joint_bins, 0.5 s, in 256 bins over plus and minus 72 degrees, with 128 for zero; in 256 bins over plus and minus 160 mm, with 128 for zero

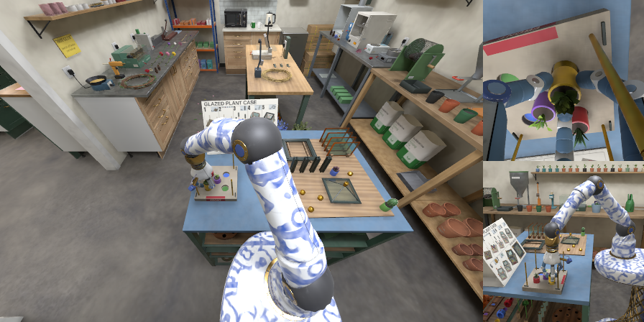R joints -30 36 16 96 -18 51 9, 441 313 962, 5 -5 -100, 70 71 -1, 29, tips 0 -21 146, 20 12 146, -19 13 146. Torso joints 583. Base. Head 0 49. Camera 19 151 1605, 66 0 -75, 0 -100 0

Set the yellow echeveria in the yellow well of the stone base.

127 130 127 129 127 125 129 24 128 128 128 128 128 128 128 128 128 128 128 128 128 128 128
